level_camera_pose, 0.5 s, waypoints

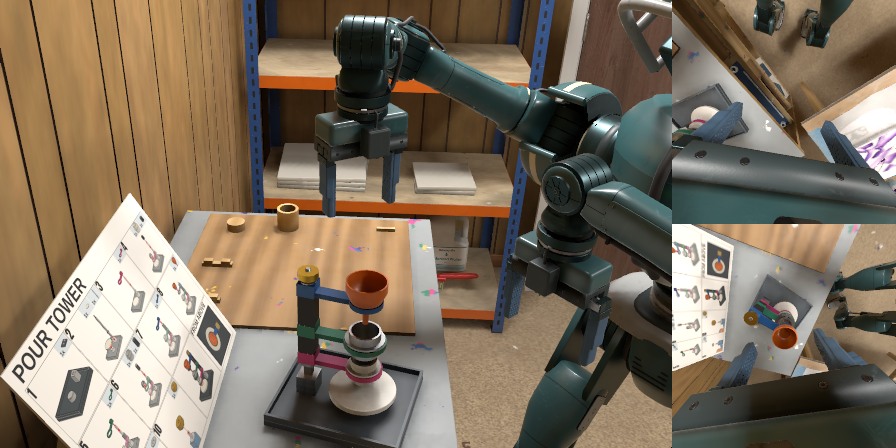R 36 426 834, 0 100 0, 89 0 46, 80. L 279 556 726, 0 100 0, 60 0 -80, 110. Base. Camera 754, 1 49 87, 100 -1 0
R509606459500600500589500546080 L570639432500600500560500420110 B500500500

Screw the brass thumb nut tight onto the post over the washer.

done
